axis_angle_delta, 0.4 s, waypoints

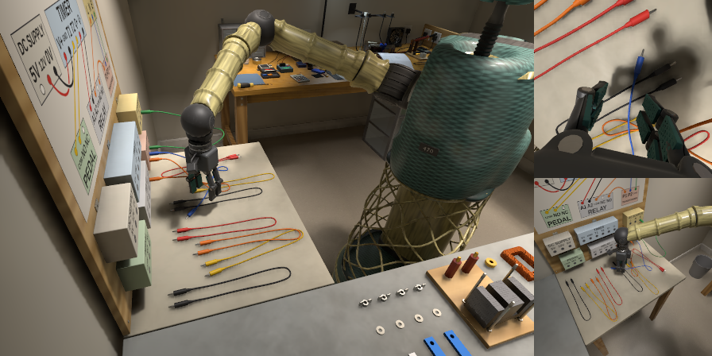R 786 -407 63, 1 0 -100, 32 -95 0, 60. Base. Camera 1171 255 676, -56 -57 -61, -73 69 3

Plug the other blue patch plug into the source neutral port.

position: 7.8 1.7 -0.6; rotation: -0.14 0.09 0.99 2.8; gripper: 2.0
base: 0.0 0.0 0.0
